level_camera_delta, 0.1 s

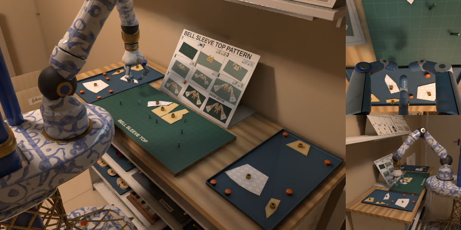R -173 623 1233, 1 100 -1, -99 1 -16, 27, tips 0 -21 132, 18 10 133, -18 11 133. Base. Camera 693, 0 55 83, 100 0 0

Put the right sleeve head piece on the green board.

R499500500500500500501t500500500i500500500m500500500 B500543500
